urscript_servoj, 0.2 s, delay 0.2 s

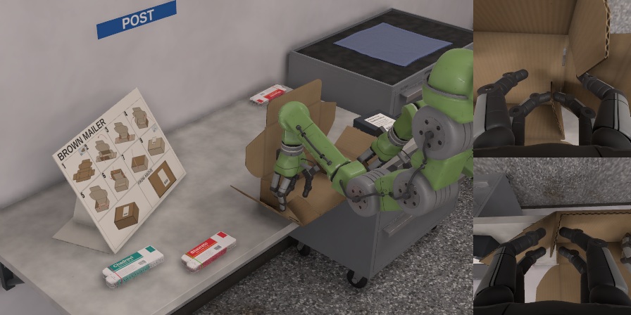R joints -15 -25 30 116 137 106 70, 470 -134 83, 56 -1 -83, 2 100 0, 20, tips 18 -17 147, 18 19 147, -18 18 147, -18 -19 147. L joints -11 13 33 64 126 140 47, 557 103 48, 1 0 -100, 1 100 0, 76, tips 18 46 147, 18 -46 146, -18 -6 139, -18 8 139. Torso joints 750. Base. Camera -488 1392 1161, 60 -62 -51, -72 -70 0
servoj([-0.2611, -0.4431, 0.5176, 2.0256, 2.3989, 1.8520, 1.2213]) # right
rq_move(215) # right
set_thumb([0.018, -0.017, 0.147]) # right
set_index([0.018, 0.019, 0.147]) # right
set_middle([-0.018, 0.018, 0.147]) # right
set_ring([-0.018, -0.019, 0.147]) # right
servoj([-0.1949, 0.2242, 0.5734, 1.1173, 2.2016, 2.4437, 0.8168]) # left
rq_move(102) # left
set_thumb([0.018, 0.046, 0.147]) # left
set_index([0.018, -0.046, 0.146]) # left
set_middle([-0.018, -0.006, 0.139]) # left
set_ring([-0.018, 0.008, 0.139]) # left
set_torso([0.750])
set_base([0.000, 0.000, 0.0000])

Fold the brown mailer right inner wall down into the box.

servoj([-0.2560, -0.4358, 0.5127, 2.0170, 2.4060, 1.8430, 1.2221]) # right
rq_move(245) # right
set_thumb([0.018, -0.009, 0.147]) # right
set_index([0.018, 0.011, 0.147]) # right
set_middle([-0.018, 0.009, 0.147]) # right
set_ring([-0.018, -0.011, 0.147]) # right
servoj([-0.1931, 0.2343, 0.5627, 1.1056, 2.2078, 2.4374, 0.8185]) # left
rq_move(101) # left
set_middle([-0.018, 0.004, 0.134]) # left
set_ring([-0.018, -0.004, 0.134]) # left
set_base([0.000, 0.000, 0.0001])
